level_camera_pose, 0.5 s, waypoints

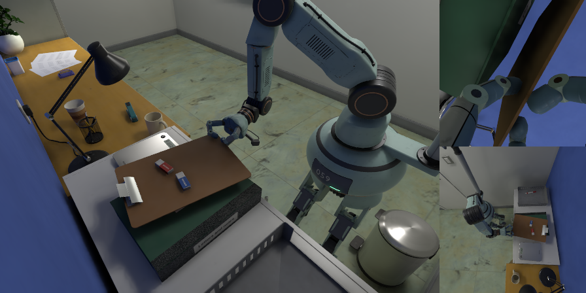R -36 541 623, -65 18 -74, -17 -98 -9, 15, tips 0 3 143, 17 13 109, -16 15 109. Camera 632, -2 66 76, 100 3 0
R491635406435518426483402491015t500500500i500500500m500500500

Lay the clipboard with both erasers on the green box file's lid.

R499638408451517414486402489024t500518485i500496499m500495499
